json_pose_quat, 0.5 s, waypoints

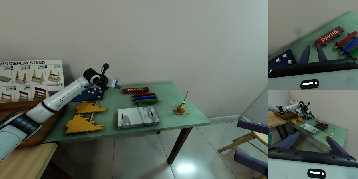R 359 -233 184, 51 80 -33, 84 -55 -4, 128. L 692 290 77, 75 -10 -65, -13 -99 0, 30. Base. Head 14 33. Camera 156 22 431, 81 20 -54, 24 -97 0
{"right": {"position": [0.359, -0.233, 0.184], "rotation": [0.292, -0.722, -0.376, -0.502], "gripper": 0.128}, "left": {"position": [0.692, 0.290, 0.077], "rotation": [0.029, 0.907, -0.059, 0.417], "gripper": 0.030}, "base": [0.000, 0.000, 0.000], "head": [0.244, 0.575]}

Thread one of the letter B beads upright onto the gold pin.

{"left": {"position": [0.710, 0.458, 0.055], "rotation": [-0.063, 0.896, 0.135, 0.418]}, "head": [0.243, 0.574]}
